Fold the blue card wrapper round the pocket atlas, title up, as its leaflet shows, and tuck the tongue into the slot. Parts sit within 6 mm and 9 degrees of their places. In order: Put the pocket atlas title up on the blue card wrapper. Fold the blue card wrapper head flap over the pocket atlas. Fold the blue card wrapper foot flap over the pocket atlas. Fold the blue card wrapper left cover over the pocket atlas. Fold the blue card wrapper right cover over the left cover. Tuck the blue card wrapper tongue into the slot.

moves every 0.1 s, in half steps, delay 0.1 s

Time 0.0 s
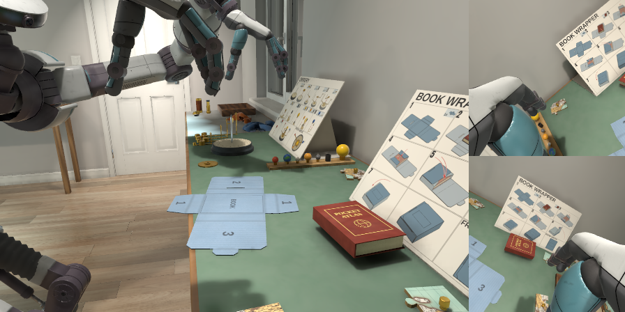C517 R469510368499600500600501496119t521486652i530630654m506630655e386510284 L510512479499600500400499504119t522514652i530370654m506370654e437504575

hold
B500498500
B498493501
B496486503
B495480504
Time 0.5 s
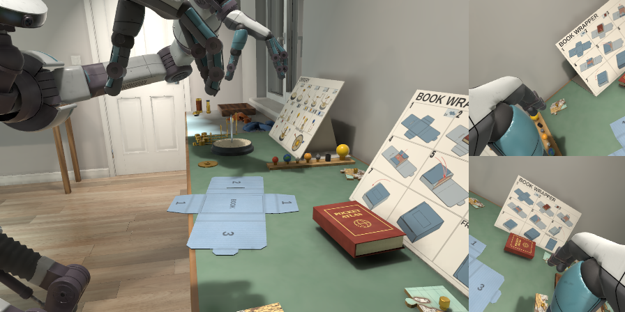C517 R469510367499600500600501496119t521486652i530630654m506630655e386509283 L509513478499600500400499503119t522514652i530370654m506370654e437504574

B494474505
B492470506
B491467507
B491466507
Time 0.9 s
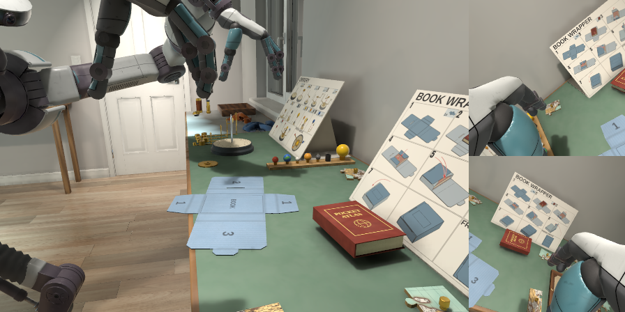C517 R467510357499600500600501498119t521486652i530630654m506630655e385509273 L505512469499600500400499502119t522514652i530370654m506370654e432504565

B492467507
B492469506
B493472506
B494476505
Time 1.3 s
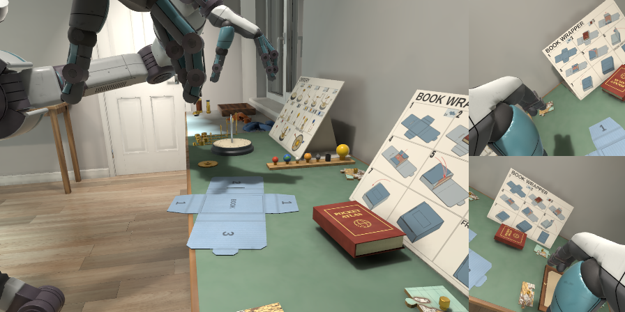C517 R464510346499600500600501500119t521486652i530630654m506630655e384509260 L500512459499600500400499500119t522514652i530370654m506370654e425504553

B495481504
B497487502
hold
hold
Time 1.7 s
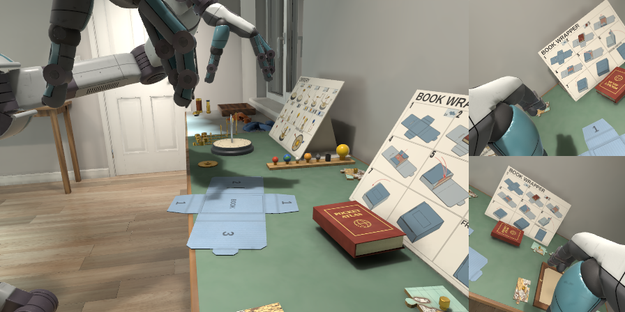C517 R463510339499600500600501501119t521486652i530630654m506630655e384510253 L498512453499600500400499499119t522514652i530370654m506370654e421504545

hold
hold
hold
hold
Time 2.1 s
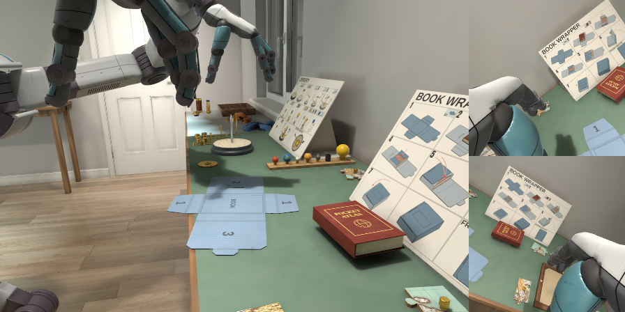C517 R463510341499600500600501501119t521486652i530630654m506630655e384510253 L498512454499600500400499499119t522514652i530370654m506370654e421504546

hold
hold
hold
hold
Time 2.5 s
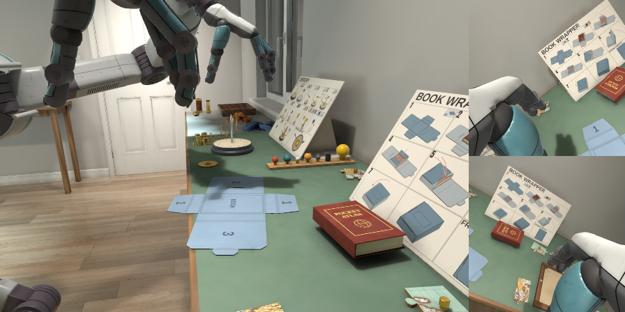C517 R463510340499600500600501501119t521486652i530630654m506630655e384510252 L498512454499600500400499499119t522514652i530370654m506370654e421504545

hold
Li499500500m500504500
Li497500500m500529496
Li494500499m501562475
Li493500499m502564452
Lm502542448
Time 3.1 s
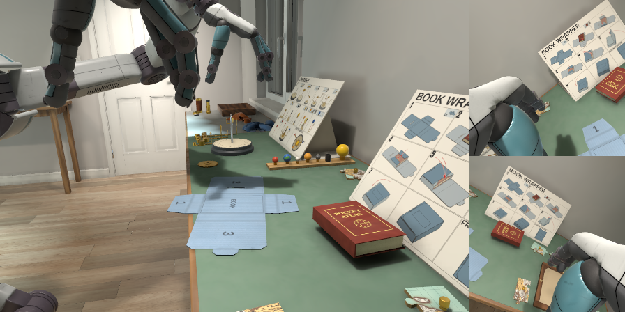C517 R463510340499600500600501501119t521486652i530630654m506630655e384510252 L498512454499600500400499499107t522514652i527371653m506402649e421504545

Lm502516467
Lm501505488
Lm500502493
Lm500501495
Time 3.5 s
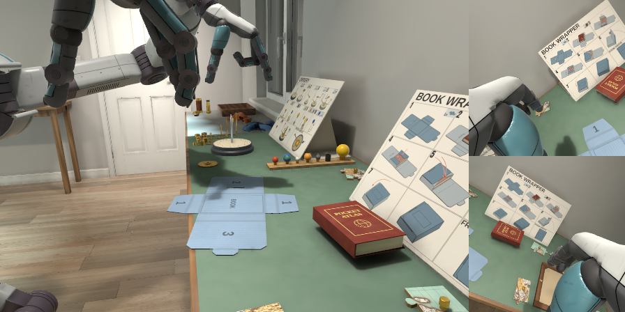C517 R463510340499600500600501501119t521486652i530630654m506630655e384510252 L498512454499600500400499499086t522514652i522371653m508445598e421504545

hold
Rm500499500
Ri498500500m500485501
Ri495500500m500447484
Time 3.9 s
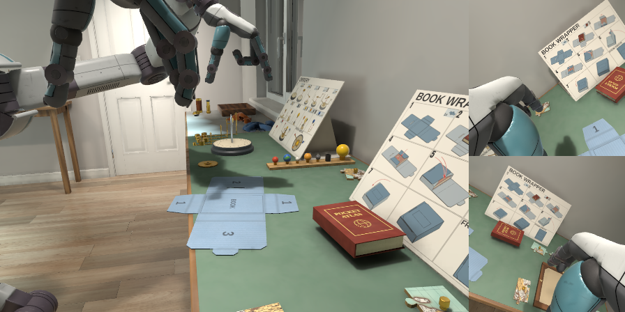C517 R463510340499600500600501501119t521486652i530630654m506630655e384510252 L498512454499600500400499499086t522514652i522371653m508446593e421504545

Ri493500499m502430455
Ri494500499m503445446
Rm502476459
hold
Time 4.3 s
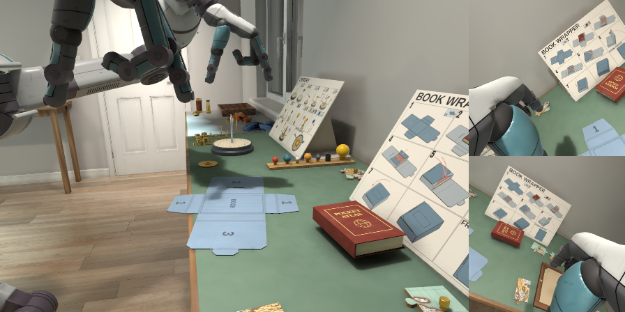C517 R463510340499600500600501501086t521486652i523629653m508557607e384510252 L498512454499600500400499499086t522514652i522371653m508446593e421504545

Rm500498492
Rm500500494
hold
R502502501
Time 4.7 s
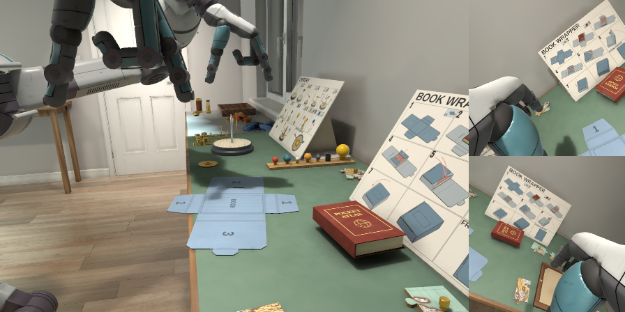C517 R463510340499600500600501501085t521486652i522629653m508554594e384510252 L498512454499600500400499499086t522514652i522371653m508446593e421504545

R521510511500498500500
R541520523500496500500
R557530531500494500500
R567534537500492500500
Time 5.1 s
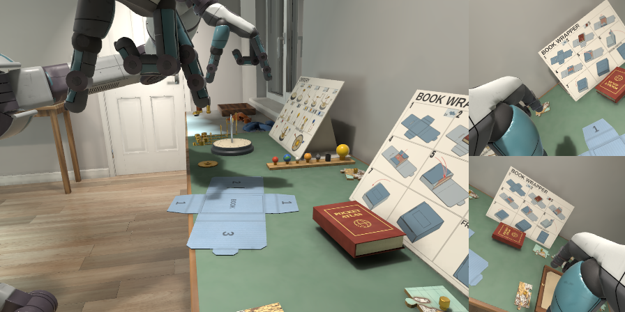C517 R469513343499600500600501503085t521486652i522629653m508554593e388510254 L498512454499600500400499499086t522514652i522371653m508446593e421504545

R578536543500492500500
R583536546500490498500e560512537
R586540549500490498500e559508539
R588538548500490498500
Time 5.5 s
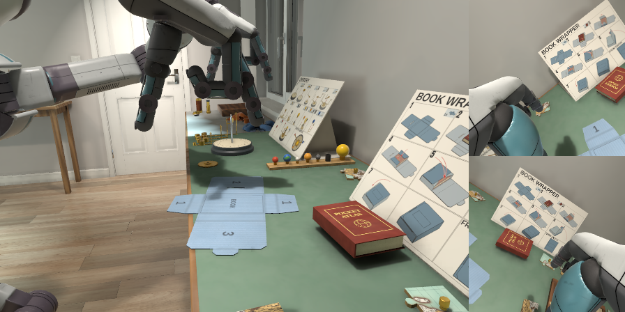C517 R486520353499600500599501510085t521486652i522629653m508554593e400513262 L498512454499600500400499499086t522514652i522371653m508446593e421504545

R588538548500490498500
R588538546501490496500
R588540546501490496500
R586542547501490498500
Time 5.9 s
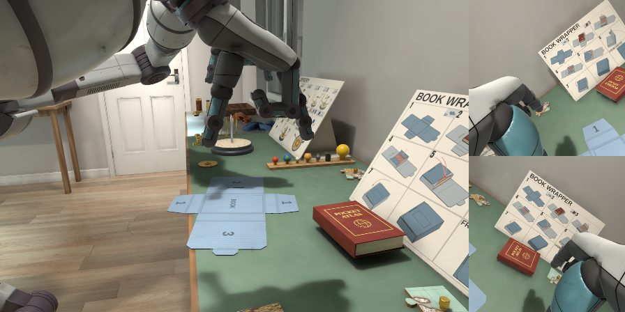C517 R505529364499600500598501518085t521486652i522629653m508554593e414516272 L498512454499600500400499499086t522514652i522371653m508446593e421504545

R584546547500492498500
R583548545500492498500
R583552544499494496500
R578558543501496496500
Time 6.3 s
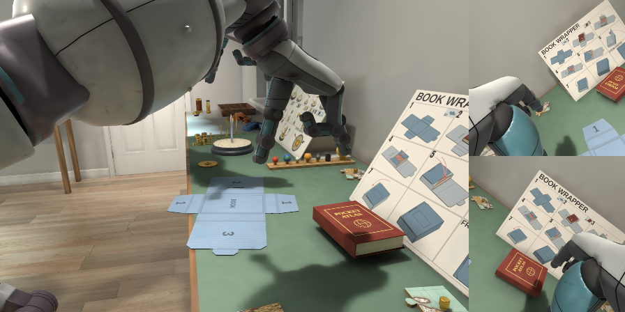C517 R524539374499600500597501524085t521486652i522629653m508554593e425520284 L498512454499600500400499499086t522514652i522371653m508446593e421504545

R574562542501496498500
R569564539
R559558531
R545550524
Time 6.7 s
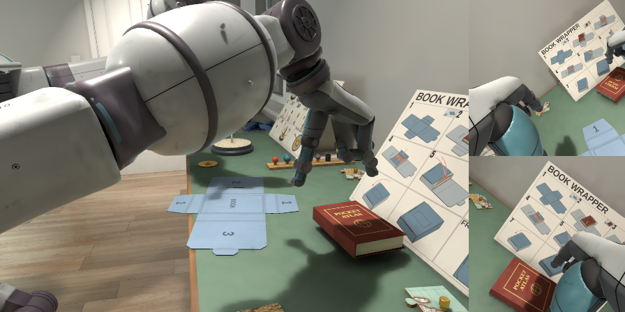C517 R539552384499600500596501526085t521486652i522629653m508554593e434525296 L498512454499600500400499499086t522514652i522371653m508446593e421504545

R536542520
R530540515
R526532514
R521526511500500498500
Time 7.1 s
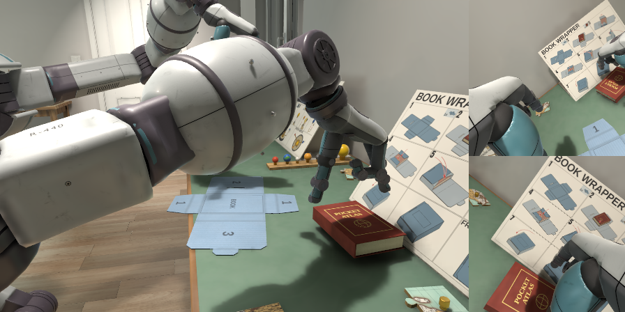C517 R547562388499600500597501526085t521486652i522629653m508554593e438529304 L498512454499600500400499499086t522514652i522371653m508446593e421504545

R514514507
hold
hold
hold
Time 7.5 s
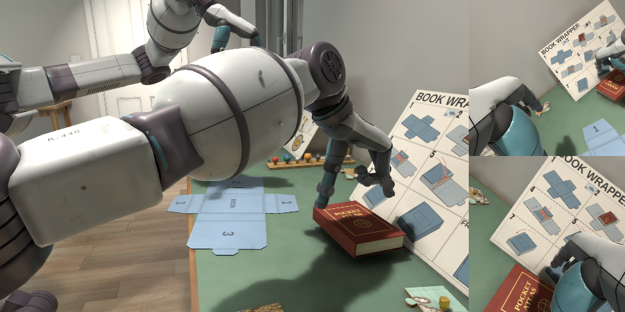C517 R550564389500600500597500526085t521486652i522629653m508554593e440531307 L498512454499600500400499499086t522514652i522371653m508446593e421504545

hold
hold
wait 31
R498514499
R495528495500502500500
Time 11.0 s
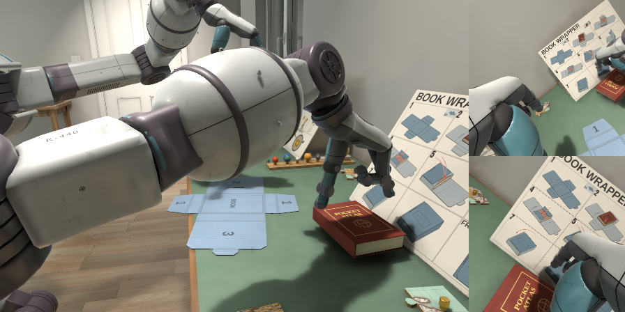C517 R550564389500600500597500526085t521486652i522629653m508554593e439531306 L498512454499600500400499499086t522514652i522371653m508446593e421504545

R497536495
R500532498
R500530502
R499530502
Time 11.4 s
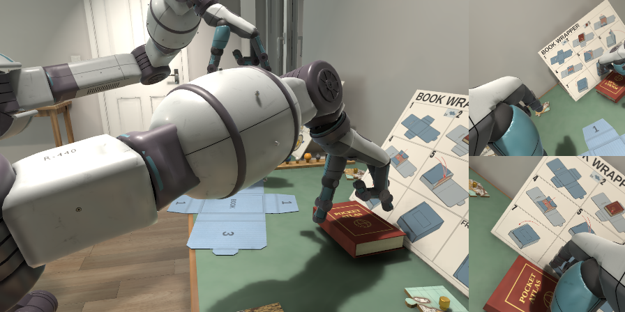C517 R549571388500600500597500525085t521486652i522629653m508554593e438534305 L498512454499600500400499499086t522514652i522371653m508446593e421504545

R498528500
R500522498
R502510500
hold
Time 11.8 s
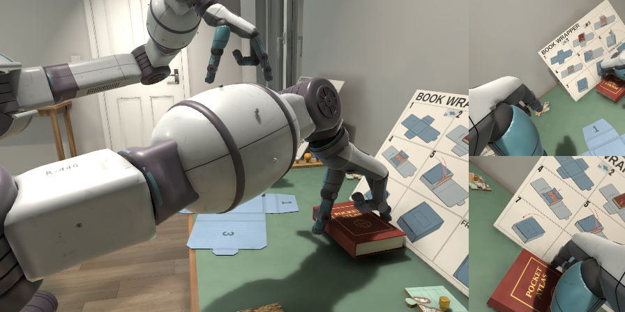C517 R549577388500600500597500525085t521486652i522629653m508554593e438537305 L498512454499600500400499499086t522514652i522371653m508446593e421504545

hold
R498500500
hold
hold
Rt500502501i499490502
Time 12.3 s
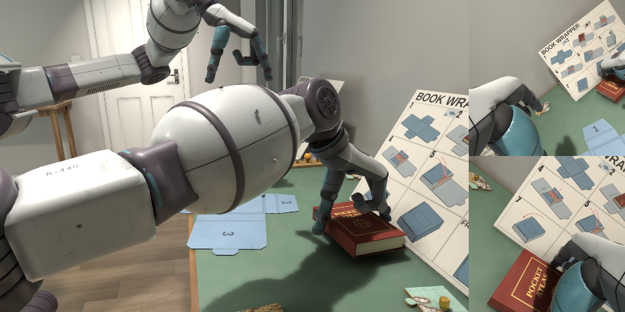C517 R549577388500600500597500525085t521486652i522629653m508554593e438537305 L498512454499600500400499499086t522514652i522371653m508446593e421504545

Rt500505501i499488502
Rt500509501
Rt500511501i500498500
R500500500t500512500
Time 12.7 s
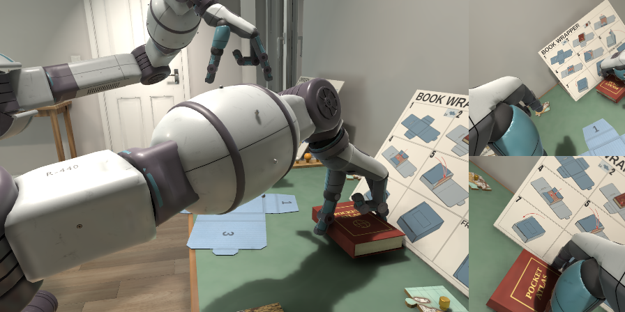C517 R549577388500600500597500525074t521492653i521619654m508554593e438537305 L498512454499600500400499499086t522514652i522371653m508446593e421504545

Rt500507499
Rt500500499i501496501
Rt500508502i501481502m501500498
Rt500523503i502468501m501499496
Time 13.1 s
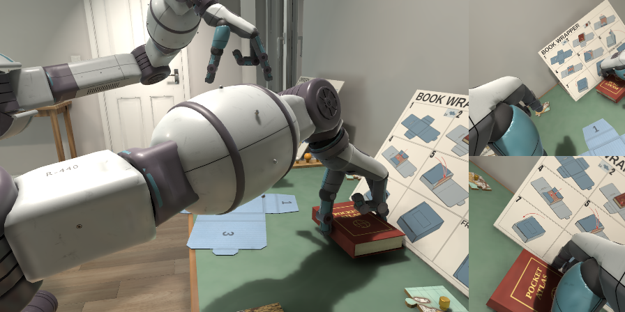C517 R549577388500600500597500525066t522500653i521619654m508554593e438537305 L498512454499600500400499499086t522514652i522371653m508446593e421504545

Rt501533502i503462499
Rt501535501m500500496
Rt502536499i503462498m500500496
Rm500500496
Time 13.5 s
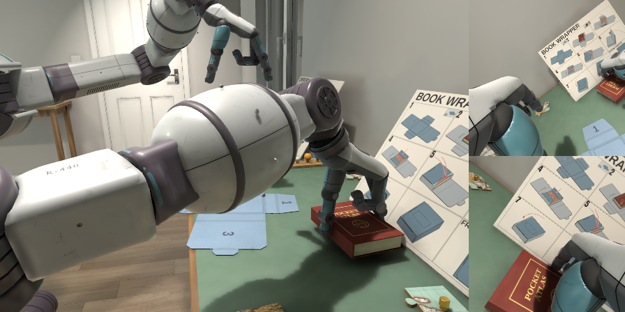C517 R549577388500600500597500525063t521501655i522614655m509554588e438537305 L498512454499600500400499499086t522514652i522371653m508446593e421504545

Rm500500496
hold
Rm500500496
hold
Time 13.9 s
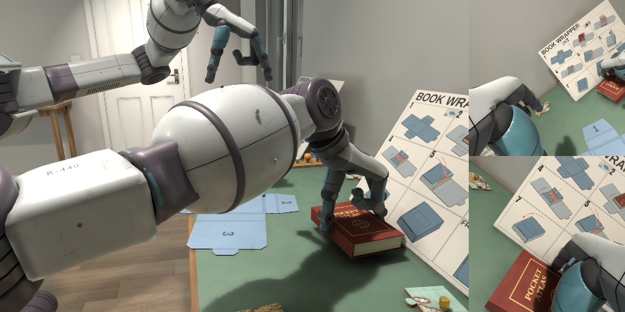C517 R549577388500600500597500525063t522501654i521614655m509554583e438537305 L498512454499600500400499499086t522514652i522371653m508446593e421504545

Rm500501497
R500496500 L501504504500504500500t500497501i500510502
R500480500 L502514518500512500500t500494501i500513502
R499460502500502500500m500501499 L504524532500518500500t500491501i500515501
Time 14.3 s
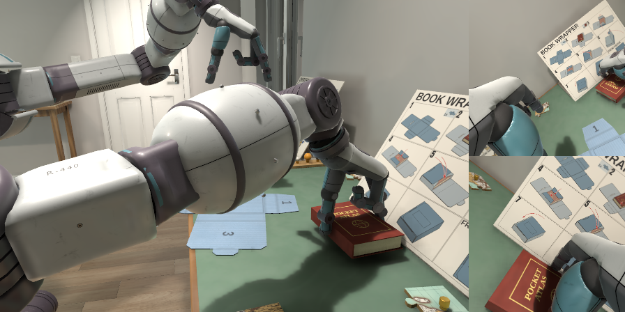C517 R549577388500600500597500525063t522501654i521614655m509555580e438537305 L498513454499600500400499501082t522513652i522376654m508446593e421504546

R495436505500506498500 L506530542500524500500t500490500i500512500
R486426512500512498500 L506536548500530500500t499490500i499511500
R474426521500524500500 L507542554498534500500t499490500i499510497
R464436531500534502500 L508544558498536500500t500489500i501511491
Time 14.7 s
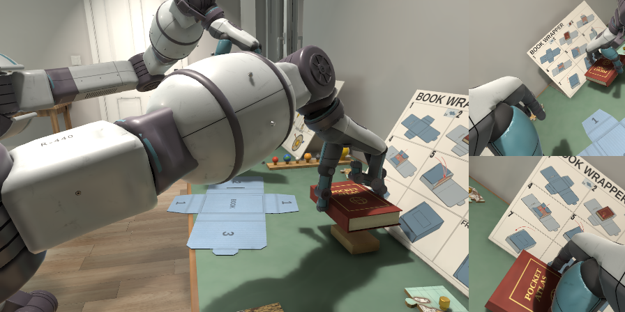C517 R547563390501600500598499518064t522501654i521614655m509556579e439532305 L499520464499600501402499521061t521500653i521392654m508446593e415510553

R459454535500538500500 L508544560500536498500t500489500i502510486e453532542
R459472533500538500500 L508546558500536498500t501490495i503509484e456526538
R459484533498538500500 L508546556500536500500t501489487i501503492
R459490533499538502500 L509546555498536500500t502490484i501504495
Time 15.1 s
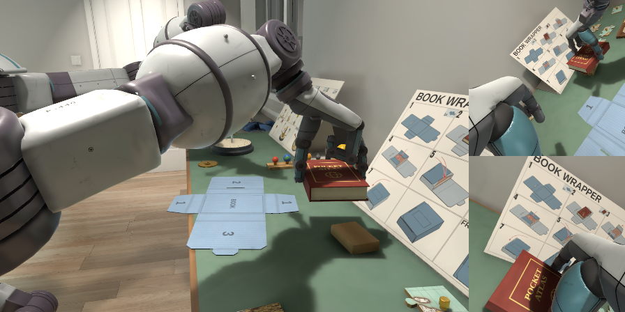C517 R538555397501600501599499490064t522501654i521614655m509556579e441526308 L501530476500600501412500547040t522486651i524407638m508446593e405518562

R459494535499538502500 L510546557498536500500t501493487
R459498535499538502500 L508544558500536500500t501495491
R459500535500538500500e516488539 L507540552500534500500t500497497
R459498535500538500500e516468539 L507534544500530500500t501495499i501505498m500500497
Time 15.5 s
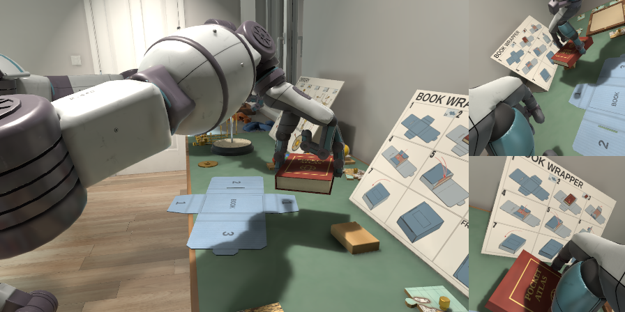C517 R529554404500600501592500462064t522501654i521614655m509556579e444524315 L503540489500600500428500570029t524476635i525409635m508446593e399524566

R459498533499538502500e516446541 L505530538500524500500t500500499i500500499m500500499
R459498533499538502500e514438542 L503524528500518502500t500500501i500501500
R459498535499538502500e510434543 L502510516t500500499i499497501m500500501
R459498535500538502500e509434547 L500500502m500500501
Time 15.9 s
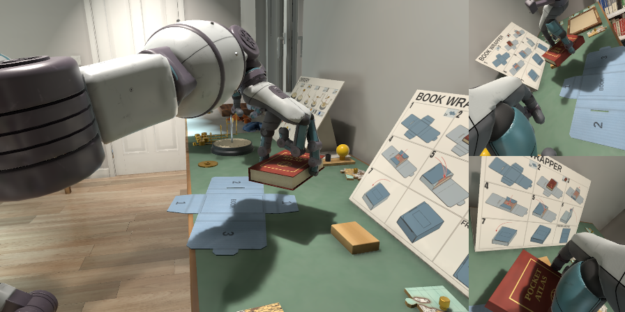C517 R520554411501600501578500437064t522501654i521614655m509556579e447515323 L504546496500600499441500581027t524475635i525411635m508446592e397527567

R459496533500540502500e508438551 Li500499500
R459496533499538502500e507444554
R459498535499538502500e506446558
R459500535500538502500e504442557
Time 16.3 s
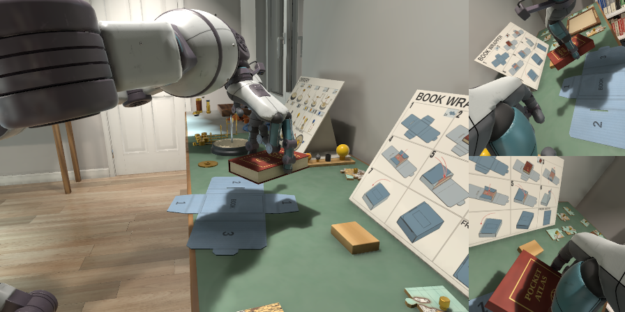C517 R511554418500600500556500417064t522501654i521614655m509556579e449502334 L504546496500600500441500580026t524474633i525410635m508446593e397527567

R459502535500538500500e499444556 Le498500500
R459508533500538500500e498448560
R459520533499538502500e499460562
R459532533499538502500e496464561
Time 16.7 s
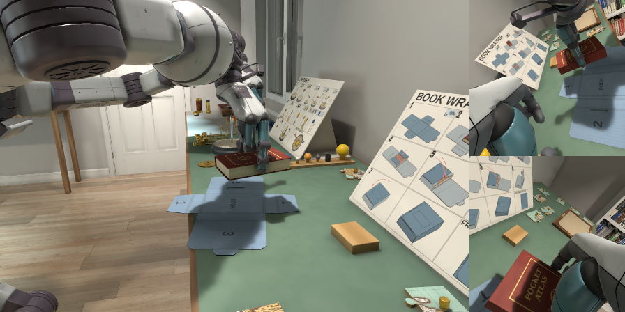C517 R501556425501600500530500405064t522501654i521614655m509556579e449491346 L504545496500600500441500580026t524474633i525410635m508446593e398527567

R459542535500538502500e496470561 Le497494503
R462548532500534502500t500535499e495474557
R471550524500528502500e494476551
R479548515500520502500e498494533
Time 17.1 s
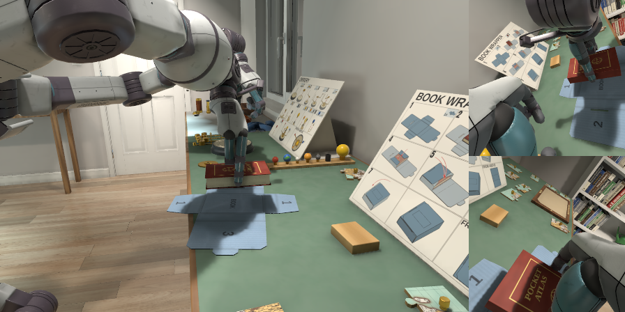C517 R493566431501600500503500400064t522501654i521614655m509556579e448484358 L504545496500600500441500580026t524474633i525410635m508446593e397526567

R486540512500512502500
R492528508500508502500
R497514503
hold
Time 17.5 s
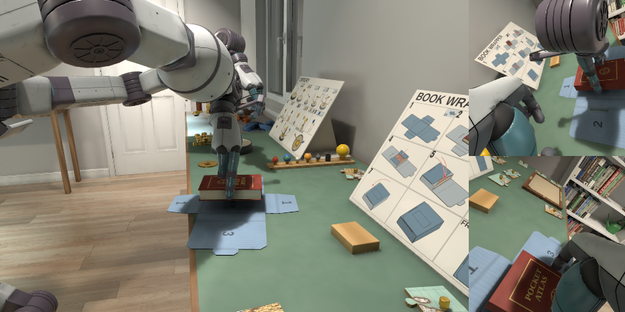C517 R490574433500600500494500400064t521501654i521614655m509556579e448486364 L504546496500600500441500580026t524474633i525410635m508446593e397526567

hold
hold
R501510498
R503524497
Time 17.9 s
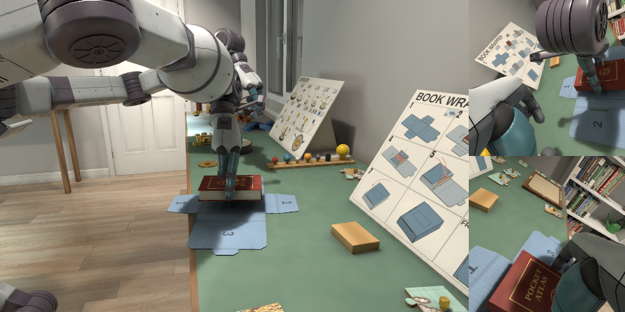C517 R490574433500600500494500400064t521501654i521614655m509556579e448486364 L504545496500600500441500580026t524474633i525410635m508446593e397526567

R501528498
R500522500
R500514500
R500508500
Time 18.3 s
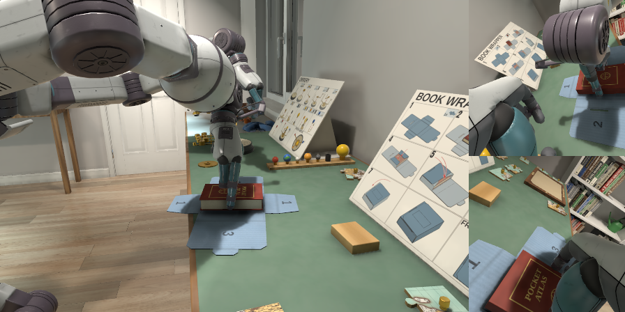C517 R491580433499600500494500400064t521501654i521614655m509556579e449489364 L504546496500600500441500580026t524474633i525410635m508446593e397526567

R500504500
hold
hold
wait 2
R500502500
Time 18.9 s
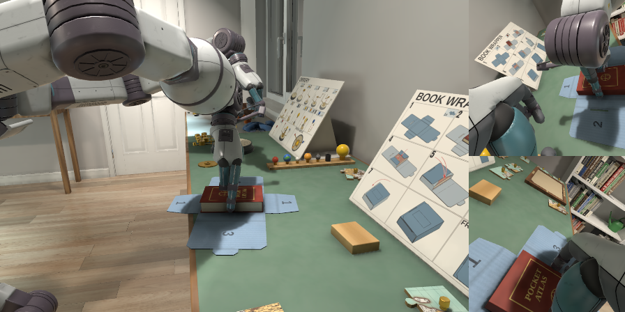C517 R491581433500600500494500400064t521501654i521614655m509556579e449490365 L504546496500600500441500580026t524474633i525410635m508446593e397526567

R500506500
R500498500
hold
hold
hold
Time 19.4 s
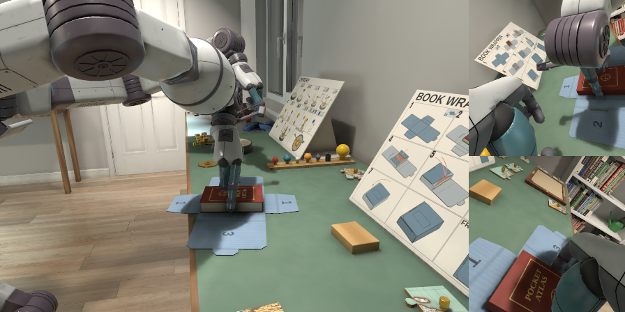C517 R491582433500600500494500400064t521501654i521614655m509556579e449490365 L504546496500600500441500580026t524474633i525410635m508446593e397526567

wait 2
Rt502533500i503463498
R498500500t501516501i501482501
Rt499500500i500500501
Rt500499500i500501500
R500500500
Rt500500501i500499500
Rt500499500i500501500
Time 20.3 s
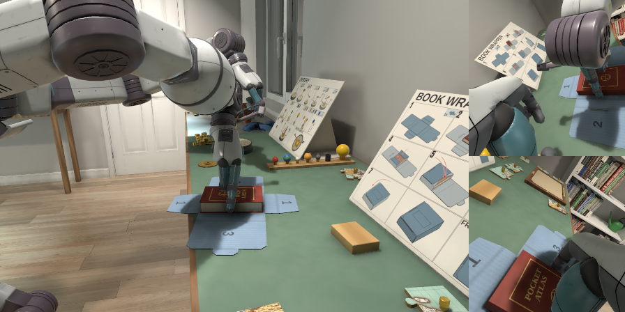C517 R491582433500600500494500400068t521498654i521617655m509556579e449490365 L504545496500600500441500580026t524474633i525410635m508446593e397526567

Rt500498500i500502500
Ri500502500
hold
Rt500499500i500503500m500499505
R500492500t500498500i500503500m500498509
